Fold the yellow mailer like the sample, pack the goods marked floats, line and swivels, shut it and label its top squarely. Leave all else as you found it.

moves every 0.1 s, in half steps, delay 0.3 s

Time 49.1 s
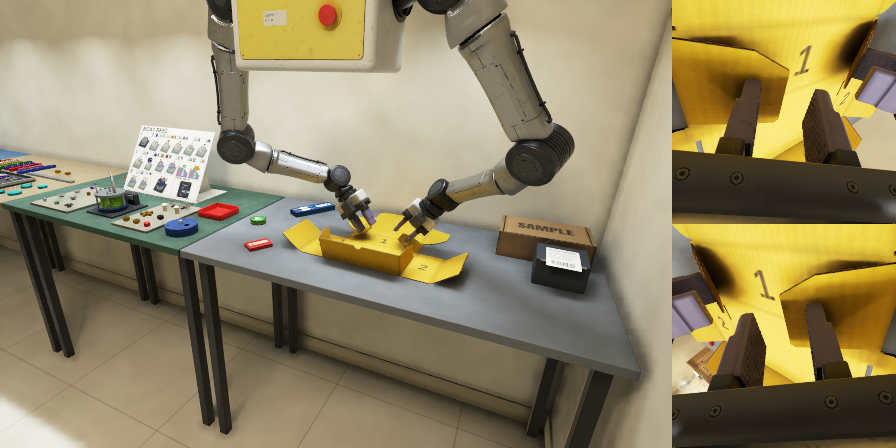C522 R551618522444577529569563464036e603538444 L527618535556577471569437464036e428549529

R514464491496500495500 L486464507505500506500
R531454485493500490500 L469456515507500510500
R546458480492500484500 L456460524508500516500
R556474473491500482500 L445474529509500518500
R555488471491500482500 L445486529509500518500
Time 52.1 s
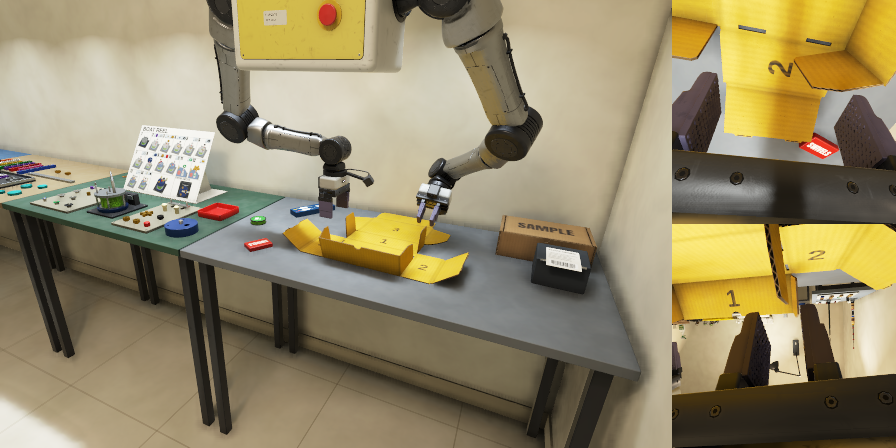C522 R566604515460564435588509454028e602532476 L500598519500600500454500411094e425538550

R500540500499502498472
R500522500
hold
hold
R502500499
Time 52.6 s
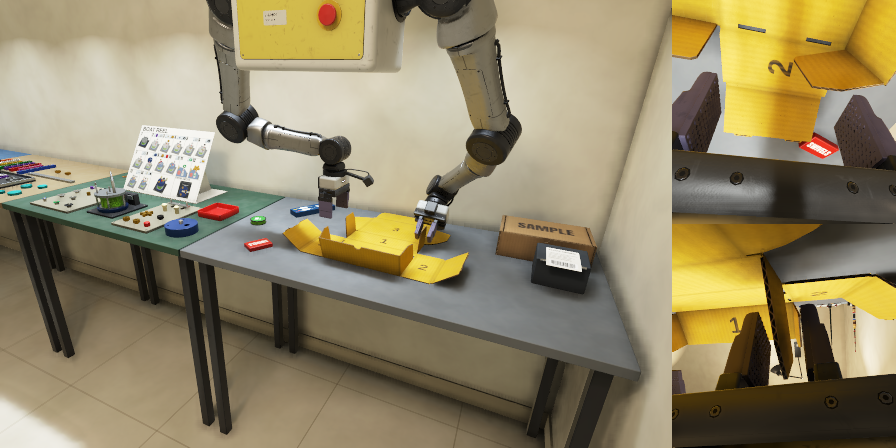C522 R566617515460564434588507453027e594536481 L499598519500600500454500411094e425538550

hold
hold
hold
R500500500501500497500
R499498498508500494500
R497496495517500489500
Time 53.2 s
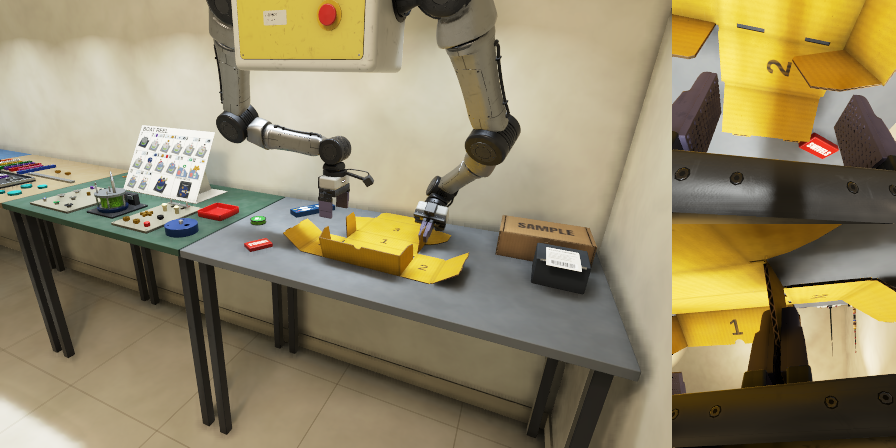C522 R566617515460564434588507453002e593536482 L499598519500600500454500411094e425538550

R496494491526500485500
R494494487533500482500
R493494486537500480500
R493496486537500480500e539486448
R492496484537500480500
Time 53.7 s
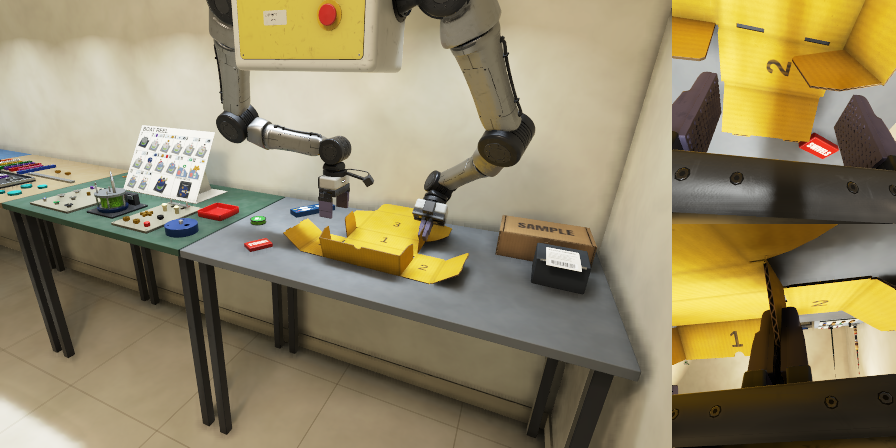C522 R565616513467576444589505454002e598536475 L500598519500600500454500411094e425538550

R492498484537500480500
R490500485537500480500
R490502485539500479500
R490502485539500479500
R489504483536500478500
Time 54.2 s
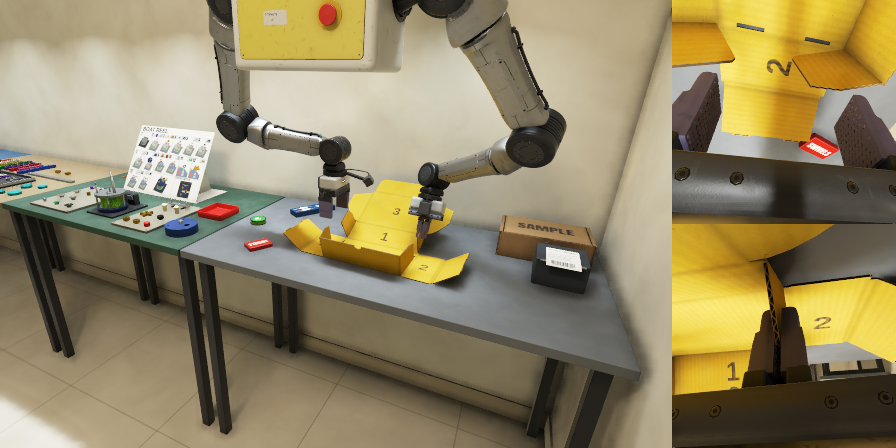C522 R563614509483595473589504455002e608533461 L500598519500600500454500411094e425538550

R489506483537502480500
R490508485537500480500
R490510485537500480500
R490510485535502481500e484512459
R491510486528502484500
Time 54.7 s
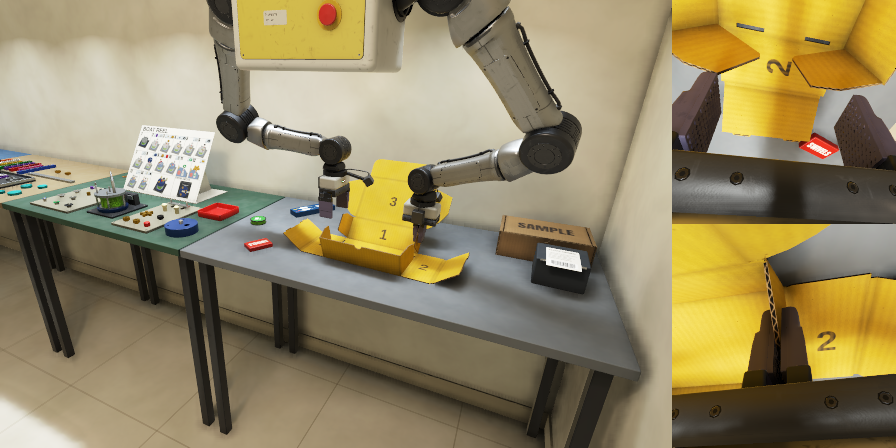C522 R561614505502600508589502455002e609533448 L500598519500600500454500411094e425537550

R494508492521500488500
R496506495
R499504498504500498500
hold
R500504500
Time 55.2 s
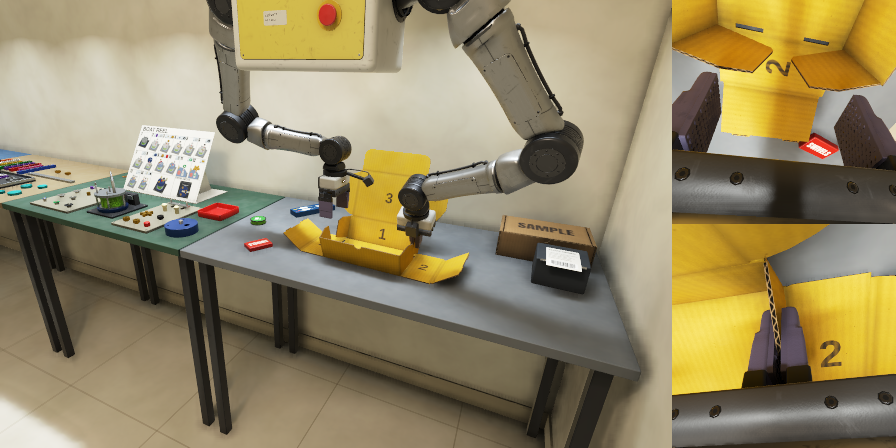C522 R559615502516593533589501455002e605536438 L500598519500600500454500411094e425538550

L500502500
L500514500
L502526499e508502498
L502532499
L503532501500502500500
L499530498
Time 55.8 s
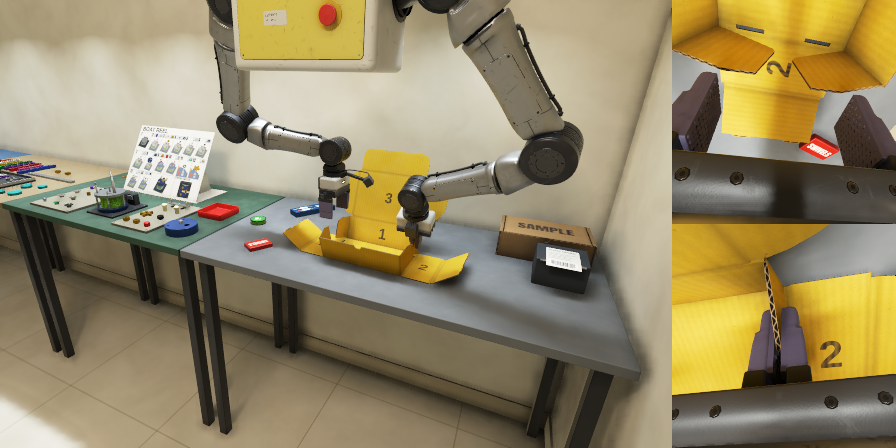C522 R559615502516593534589501455002e605536437 L500599519500600500454500411094e425538550

R500504500500500500526 L500522500
L498512501
hold
L497512499
hold
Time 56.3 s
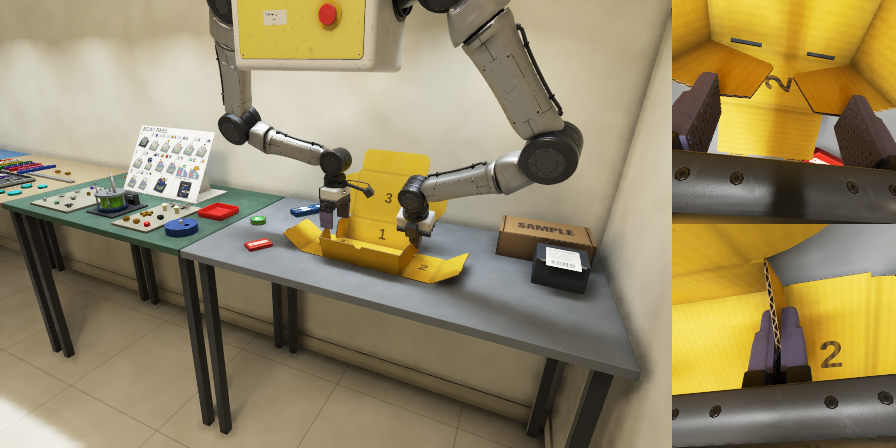C522 R559615502516593534589501455002e605536437 L500606519500600500453500412093e427539548

hold
R501498497 L496512495499500503486
R498486492 L496514497
R496470487 L496516497496500502471
R499452474497500504500 L496518497
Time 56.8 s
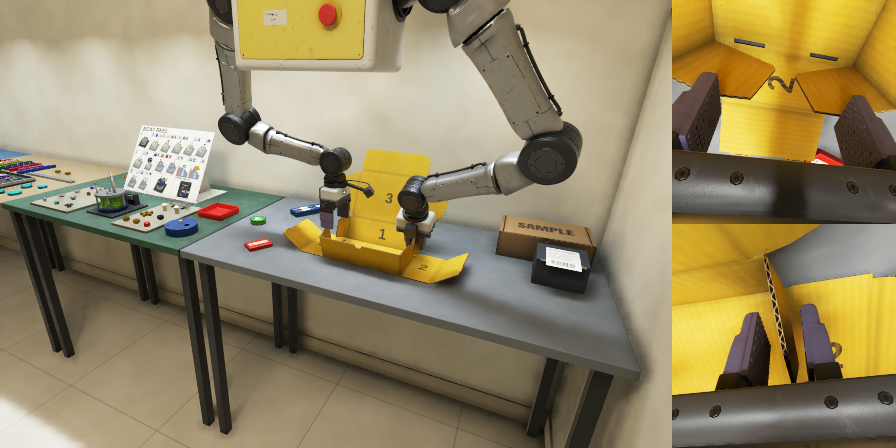C522 R559616502516593534589501455028e605536437 L500606519501600501453501412094e427539548

R510442462495500507472 L496518497496500502467
R535454452489498514500 L497518499
R555474444484498521500e566426470 L497516499
R573488440481498525500e571412472
R579494438480498527500 L500510500
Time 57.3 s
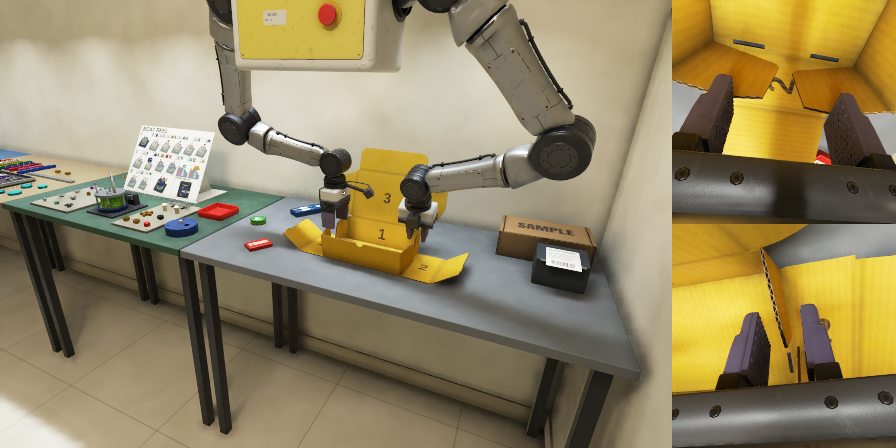C522 R559606497514594532589502455028e609531433 L500607519501600501453501412070e427539548

R579502438480498527500
R574510442484498526500
R566530453488500517500
R557546461492500511500
R540544476
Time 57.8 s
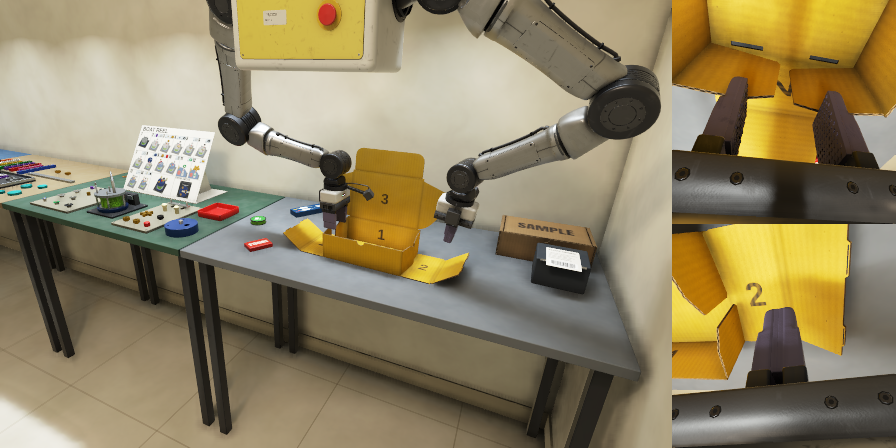C522 R577603480491598516588515455000e626509424 L500608519501600500453500412055e427539548

R525534488
R511518495
hold
hold
R499500498
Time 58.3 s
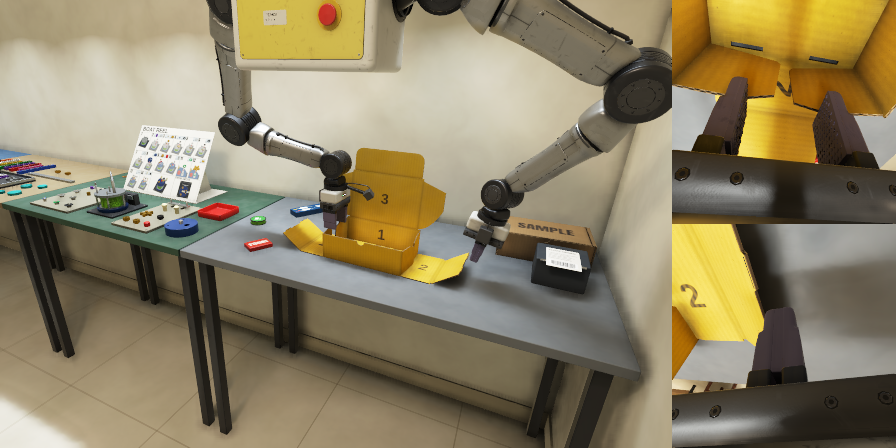C522 R590613472481598510586521454000e628505423 L500608519501600500453500412055e427539548

R500502500
R496512502
R493524503
R489538505
R487548506
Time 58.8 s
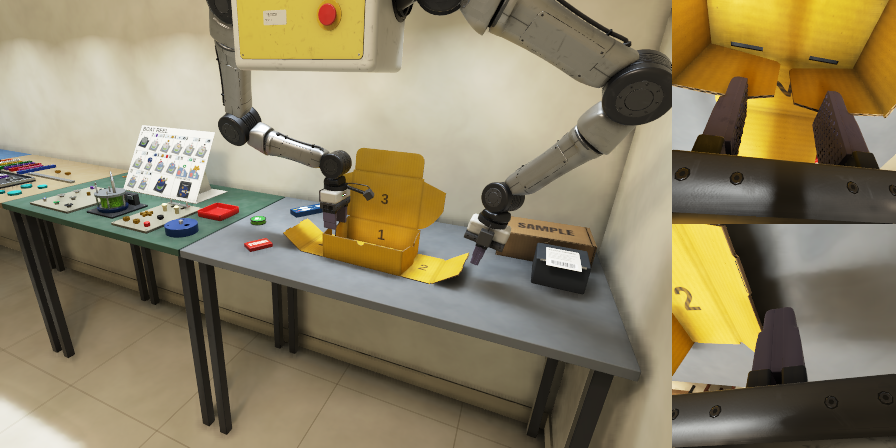C522 R590614472482598510586521454000e628505424 L500608519501600500453500412055e427539548

R489544505
R491528504
R486504507
R477484511e501500506
R468468517
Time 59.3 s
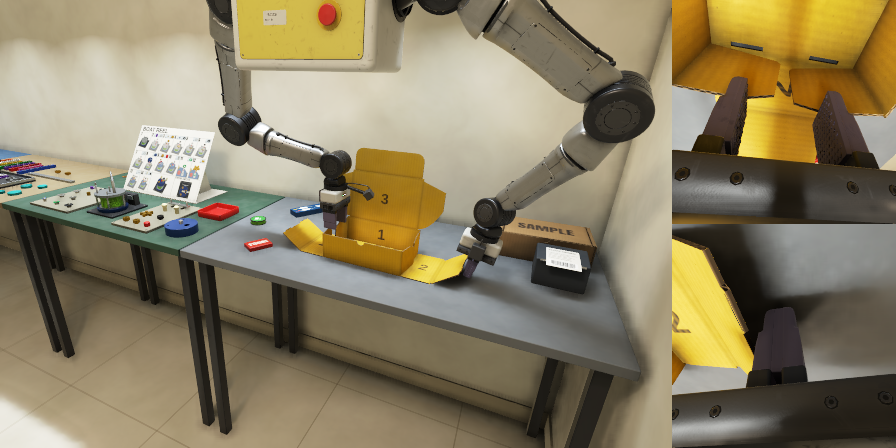C522 R587624473482598510586521454000e624513427 L500608519501600500453500412055e427539548

R461456521
R454454524
R450458526
R456460524
R464460517498500501512
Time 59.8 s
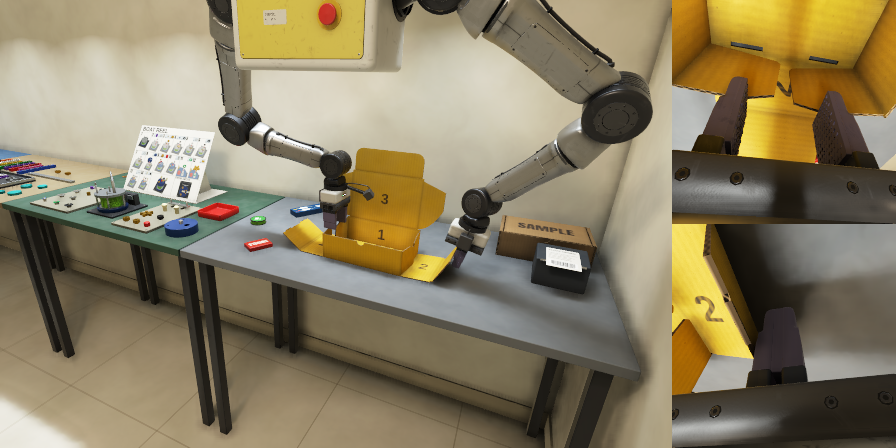C522 R579617477482598510586521454000e624514428 L500608519501600500453500412055e427539548

R470462517
R470470517500500500526
R470476517499500498500
R468482517498500496536 L498510501499500503493
R465488519497500495500 L496514502
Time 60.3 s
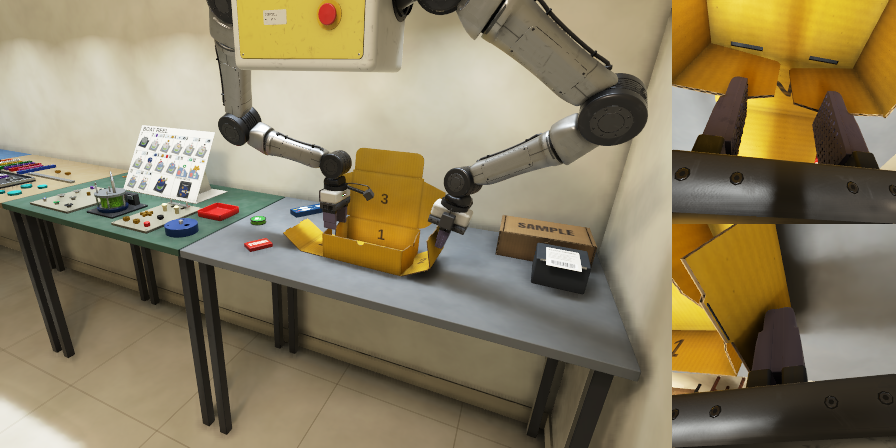C522 R569606483482598509586520454000e623515429 L500608519501600500453500412055e427539548

R465494519497500493532 L496516502
R467500518497500493500e481532529
R468506517496500491526e481530529
R476508514495500489500
R478508510495500489500
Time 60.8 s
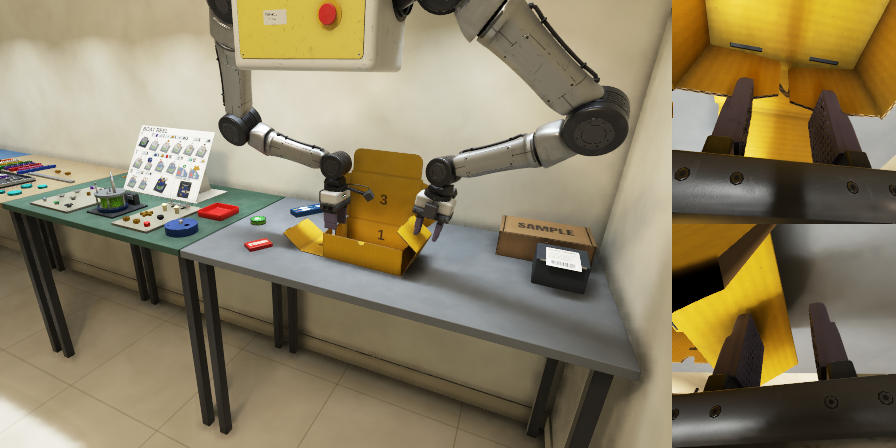C522 R560603487486599507587515454044e620520433 L500609519500600500453500412047e427539548

R480508510494500487500
R478510510494500487500
R477514513496500491500
R478520510497500495500
R486514507
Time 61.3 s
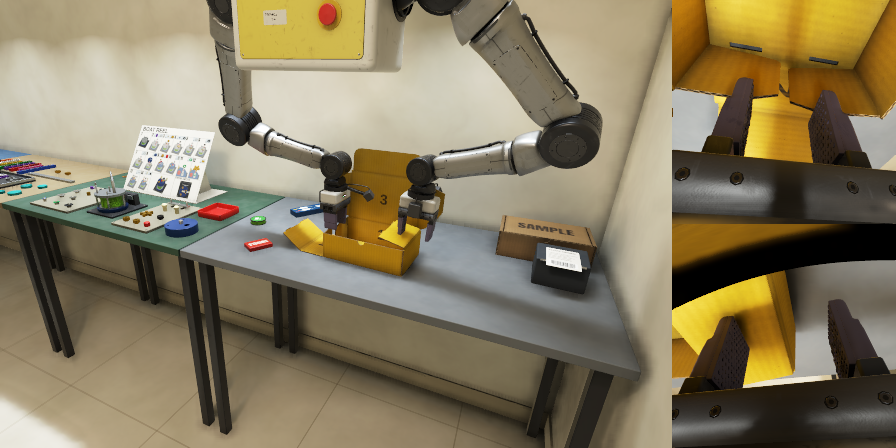C522 R553604491497600502588504453065e614528440 L500609519500600500453500412047e427539548

hold
hold
hold
R495516503500500500494
R489532505499500498483
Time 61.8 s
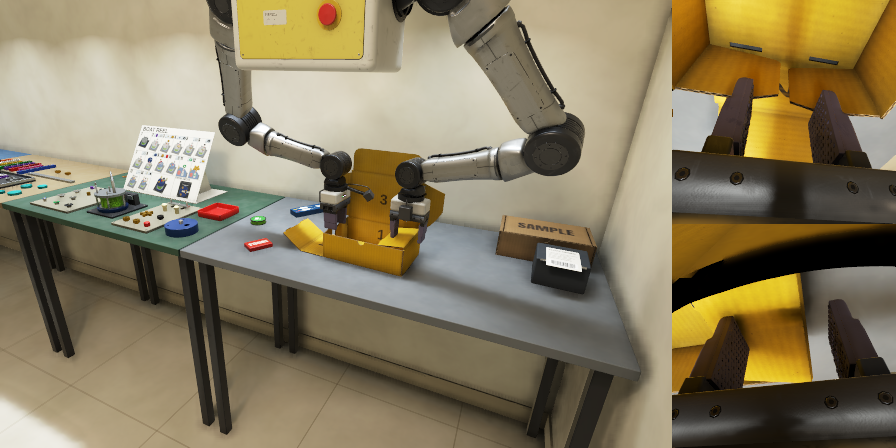C522 R550607493500600500588500453066e609533444 L500609519500600500453500412047e427539548

R493538503
R500536500500500500472
R507530497
R509526496500500500473
R511522495
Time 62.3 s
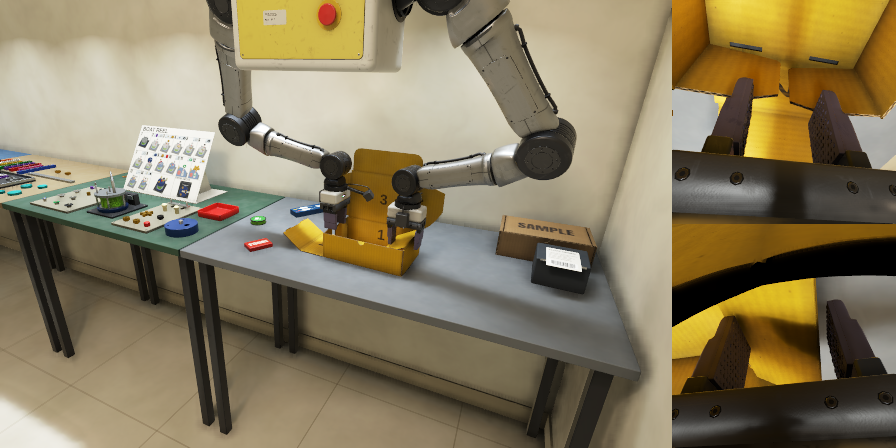C522 R548613493500600500588500453059e606535445 L500609519500600500453500412047e427539548

R508518494500500500490
R506514495500500500490
R510514493500500500490
R508512494500500500492e505496502
R510512493500500500490
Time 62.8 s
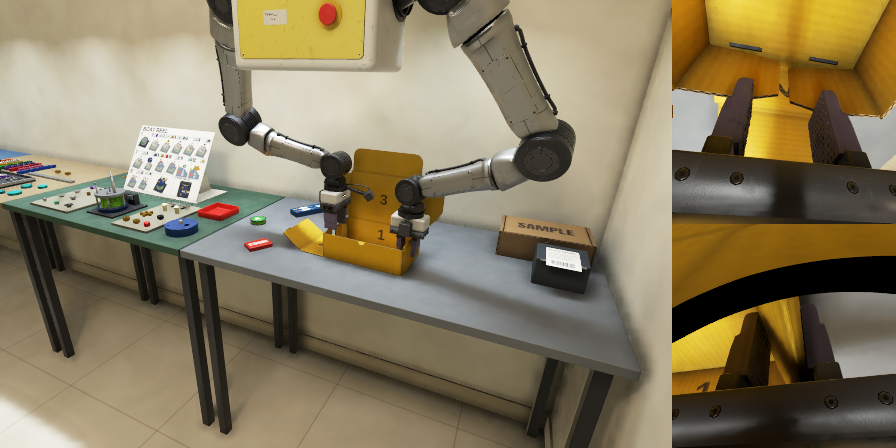C522 R551619492500600500588500453026e605536444 L500609519500600500453500412047e427539548

hold
R503506496498500501497
R503506496
R503508496499500498497
R503516496
